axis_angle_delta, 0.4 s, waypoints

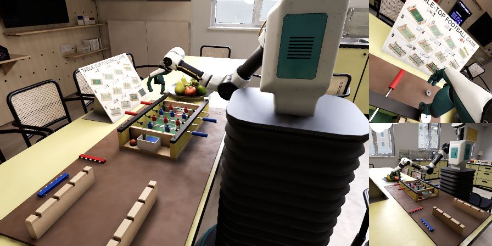R 599 -356 870, 5 -1 -100, 98 -17 5, 54, tips 20 12 124, 24 82 126, 7 82 125, -10 40 66, -21 40 59. Base. Camera 77 759 1286, 28 -85 -45, -95 -31 0

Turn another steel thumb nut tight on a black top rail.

position: -0.6 -2.1 0.0; rotation: -0.07 -0.99 0.14 0.1; thumb: -0.6 0.0 0.0; ring: 0.0 0.0 0.0; little: 0.0 -0.1 0.1
base: 0.0 0.0 0.0
